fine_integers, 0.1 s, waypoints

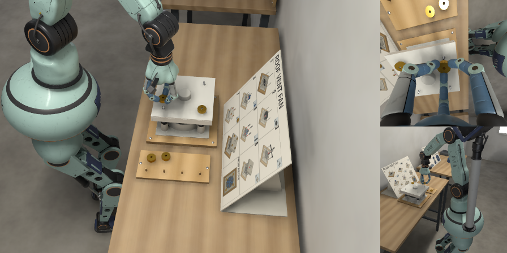R 282 -242 166, -1 0 -100, -52 85 0, 21, tips 0 -17 146, 17 9 146, -17 10 146. Base. Camera 160 -1111 1071, 15 62 -77, 98 -22 1
28200,-24168,16617,8476,-30181,-26,2103,0,-1738,14596,1651,911,14595,-1651,1000,14552,0,0,0

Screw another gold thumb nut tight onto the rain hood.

28204,-24392,15814,8300,-30233,-5,748,0,-265,13897,-109,-118,13562,19,-43,13559,0,-7,0
